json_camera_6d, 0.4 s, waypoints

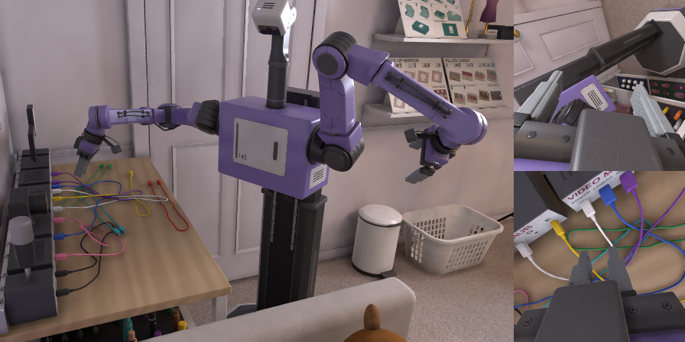R -604 1 1492, -44 85 29, -7 -36 93, 25. L 419 -24 1161, -22 36 91, -24 88 -41, 94. Base. Camera 675, 5 -93 -36
{"right": {"position": [-0.604, 0.001, 1.492], "rotation": [-0.896, -0.390, -0.212, -0.065, -0.355, 0.932], "gripper": 0.025}, "left": {"position": [0.419, -0.024, 1.161], "rotation": [0.946, 0.309, 0.100, -0.244, 0.879, -0.410], "gripper": 0.094}, "base": [0.000, 0.000, 0.000]}

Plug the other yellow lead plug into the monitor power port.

{"right": {"position": [-0.567, -0.026, 1.572], "rotation": [-0.813, -0.532, 0.236, 0.441, -0.300, 0.846], "gripper": 0.025}, "left": {"position": [0.419, -0.024, 1.161], "rotation": [0.945, 0.310, 0.101, -0.244, 0.879, -0.410], "gripper": 0.094}, "base": [0.000, 0.000, 0.000]}
